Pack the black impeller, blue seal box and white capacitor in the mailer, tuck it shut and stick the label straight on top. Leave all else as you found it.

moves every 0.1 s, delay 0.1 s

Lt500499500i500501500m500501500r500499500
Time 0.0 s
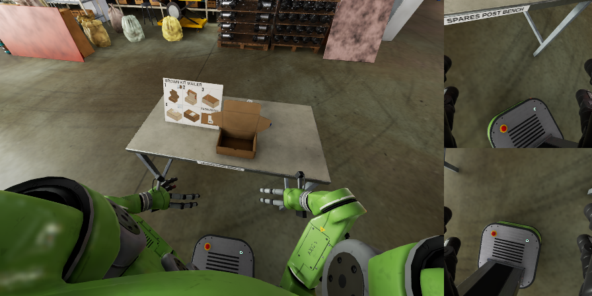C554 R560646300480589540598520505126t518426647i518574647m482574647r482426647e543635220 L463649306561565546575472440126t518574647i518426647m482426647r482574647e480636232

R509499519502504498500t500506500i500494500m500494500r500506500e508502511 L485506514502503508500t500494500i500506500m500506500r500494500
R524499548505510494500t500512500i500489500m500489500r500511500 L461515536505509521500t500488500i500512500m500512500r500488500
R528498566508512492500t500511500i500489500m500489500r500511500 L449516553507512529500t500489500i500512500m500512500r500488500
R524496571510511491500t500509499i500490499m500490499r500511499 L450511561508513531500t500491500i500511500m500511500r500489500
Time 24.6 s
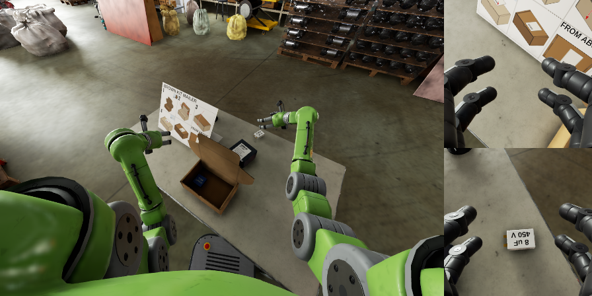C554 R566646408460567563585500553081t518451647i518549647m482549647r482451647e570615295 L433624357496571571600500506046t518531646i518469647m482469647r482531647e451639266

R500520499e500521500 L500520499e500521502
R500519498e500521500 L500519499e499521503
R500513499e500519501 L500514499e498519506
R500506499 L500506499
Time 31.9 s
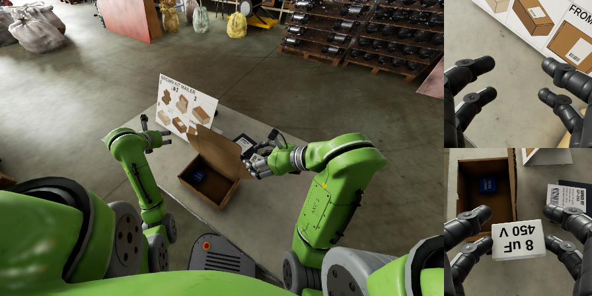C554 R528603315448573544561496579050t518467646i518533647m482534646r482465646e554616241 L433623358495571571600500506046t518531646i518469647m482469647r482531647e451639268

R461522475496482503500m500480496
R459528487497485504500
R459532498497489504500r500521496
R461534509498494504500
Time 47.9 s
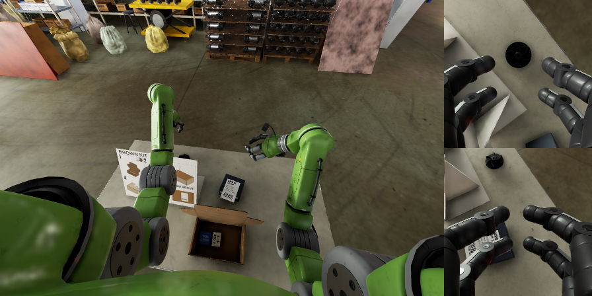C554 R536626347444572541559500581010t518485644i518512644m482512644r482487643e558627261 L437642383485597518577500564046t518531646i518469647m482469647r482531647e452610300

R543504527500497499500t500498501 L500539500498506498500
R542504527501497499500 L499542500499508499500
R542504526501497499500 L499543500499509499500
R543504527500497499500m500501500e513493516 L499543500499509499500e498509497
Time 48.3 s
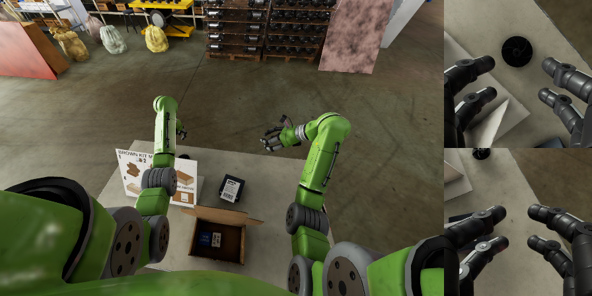C554 R555629359442572537554500584021t518481646i518518646m482518646r482481646e567622272 L438659384489598514582501557046t518531646i518469647m482469647r482531647e451615299

R543504528500497499500e526484532 L499543500500509499500e499504499
R543504529500497499500e516489521 L499544500500509499500e498511500
R542504528500497499500 L499544501499509499500
R539503526499497499500 L499540501499508499500
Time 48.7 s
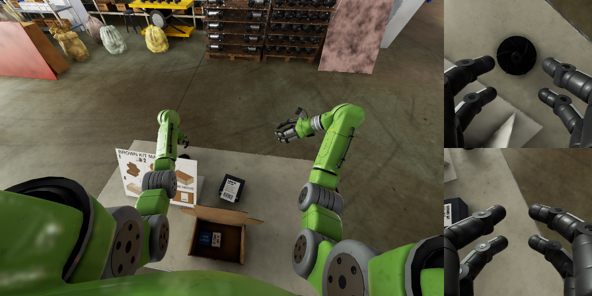C554 R574630371440572535550500587022t518481646i518519646m482519646r482481646e578613286 L438678384493599513589500546046t518531646i518469647m482469647r482531647e450618299

R524500516 L499523500500505500500
R507500503501500499500 L499507498501502500500
hold
hold
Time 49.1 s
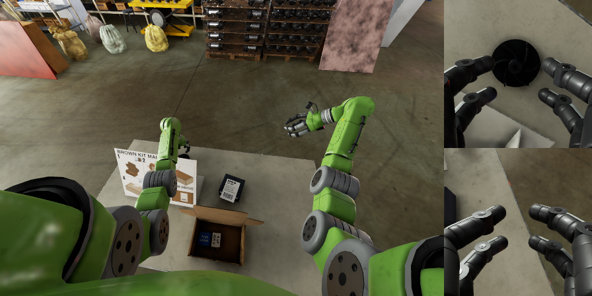C555 R585631378439573532547501588022t518481646i518519646m482519646r482481646e585605292 L437689384494599512592501539046t518531646i518469647m482469647r482531647e449620299

R498499499 L500499499
hold
L500507500498500499500
L500520498494501498500
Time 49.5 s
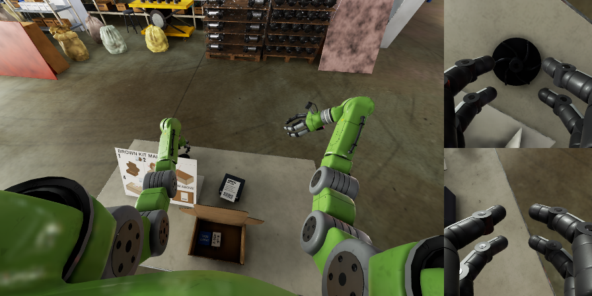C554 R585630378440573532547500588022t518481646i518519646m482519646r482481646e585605294 L437689385494599513592500539046t518531646i518469647m482469647r482531647e450620300

L500529497492501497500
L499529497493501496500
L499524497495501497500
L500518497
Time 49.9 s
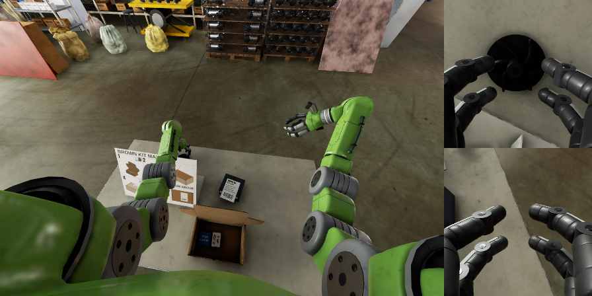C554 R584630378440573532547500588022t518481646i518519646m482519646r482481646e585605293 L437700384499600502593500537046t518531646i518469647m482469647r482531647e448617308

L500515498
L500514498
L500510498
L500505498500500500500
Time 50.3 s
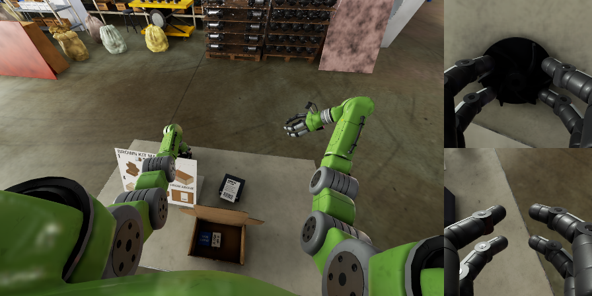C554 R585630378440573532547500588022t518481646i518519646m482519646r482481646e585605293 L438707383500600500593500537045t518531646i518469647m482469647r482531647e447615312

Lt500498500i500503500m500503500r500497500
Lt500492500i500509500m500509500r500492500
Lt500494500i500506500m500506500r500495500
Lt500493498i500513497m500512497r500487497
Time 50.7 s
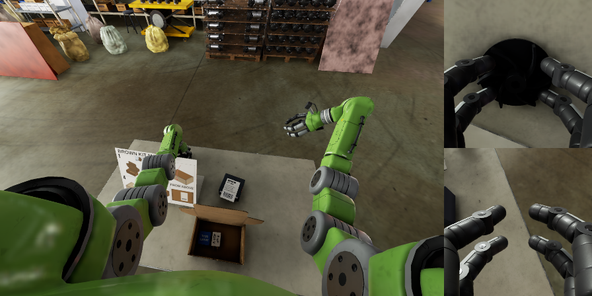C554 R584630379439573532547500588022t518481646i518519646m482519646r482481646e585605294 L437707385500600500593500537042t518528646i518470647m482471647r482530646e447614314

Lt500486494i500524491m500525491r500476491
Lt500476489i500535483m500538482r500464483
Lt500475489i500529485m500536483r500470485
Li500525488m500534484r500479490
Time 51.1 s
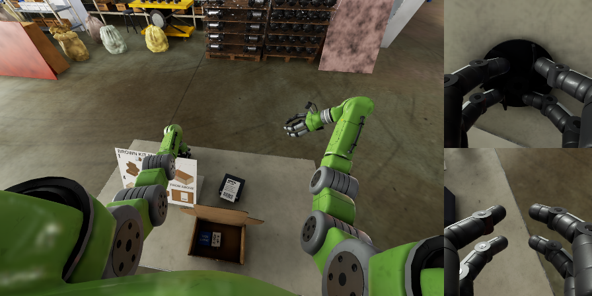C554 R584630379440573532547500588022t518481646i518519646m482519646r482481646e585605294 L437708384500600500593500537022t519523645i518485643m482478644r482512641e447615313

L500503497i500524488
hold
hold
L500495497
L500485497
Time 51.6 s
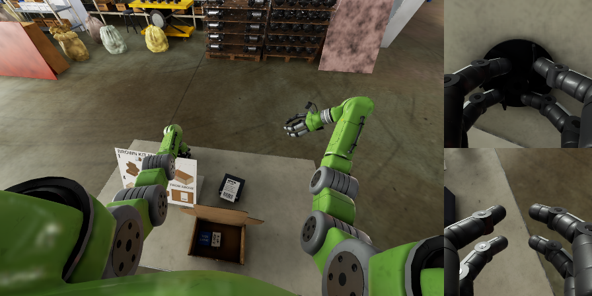C554 R584630379440573532547500588022t518481646i518519646m482519646r482481646e585605294 L437708384500600500593500537021t519522645i518486643m482478644r482511641e447615313

L500469499
L500457499501501500500
L500450499502504500500
L500448499503508501500e502496490
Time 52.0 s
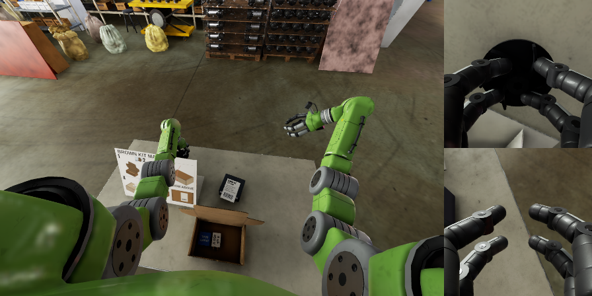C554 R585630378440573532547500588022t518481646i518519646m482519646r482481646e585605293 L438694383500600502593500536020t519523645i518486643m482477644r482511642e448615307

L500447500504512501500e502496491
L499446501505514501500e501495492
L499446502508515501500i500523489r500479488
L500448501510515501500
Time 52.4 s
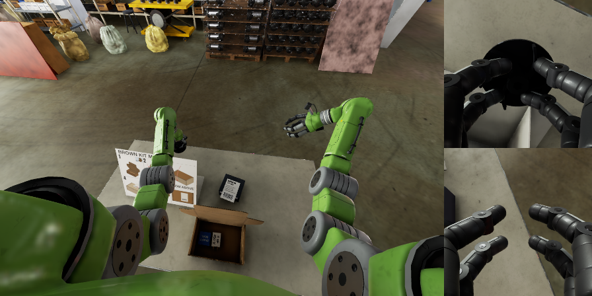C554 R585632378439573532547500588022t518481646i518519646m482519646r482481646e585606293 L437672384499599510598499518020t519523645i518486643m482478644r482511642e448616302

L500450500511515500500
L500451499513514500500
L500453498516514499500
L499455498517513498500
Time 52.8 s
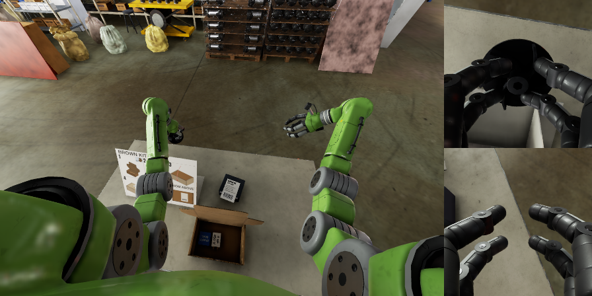C554 R585632378439573532547500588022t518481646i518519646m482519646r482481646e585606293 L438651385502596529600499496020t519522645i518486643m482477644r482511642e448615295

L499456498518513498500
L500460498517512499500t500479491i500525486m500533483r500477487
L500475499510508499500t500511507i500484508m500488507r500516509
hold
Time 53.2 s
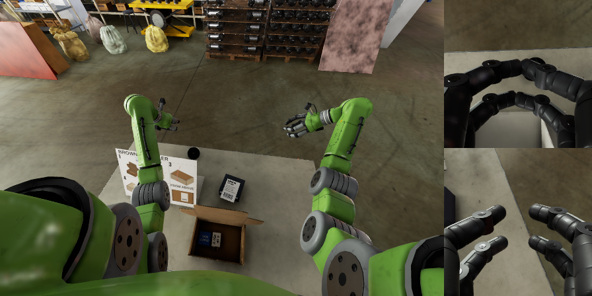C554 R585632378440573532547500588022t518481646i518519646m482519646r482481646e585606293 L438633386511585551598500478000t519508640i518497639m482493640r482504638e447616288

Li500484507
hold
hold
L500499498
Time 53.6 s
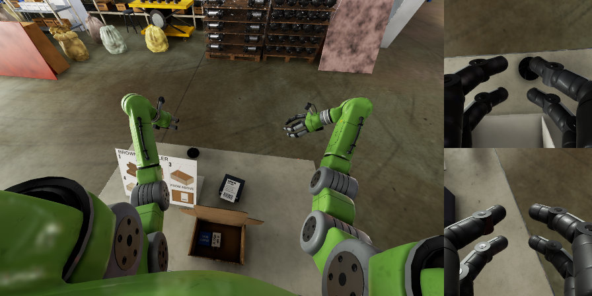C554 R585632378440573532547500588022t518481646i518519646m482519646r482481646e585606293 L438632386512585551597500477021t519519646i518482647m482482646r482518646e446616287

hold
hold
hold
hold
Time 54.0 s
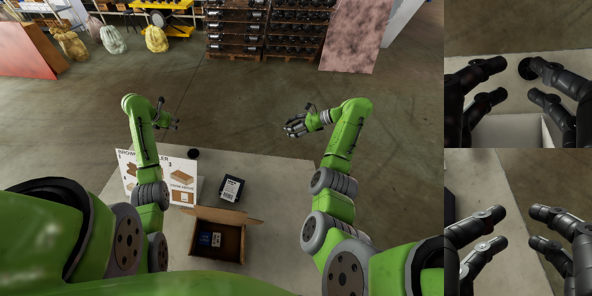C554 R585632378440573532547500588022t518481646i518519646m482519646r482481646e585606293 L438632386512585551597500477022t519519646i518481647m482481646r482519646e446616287

hold
B506502500
B516506500
B524510500
B524510500
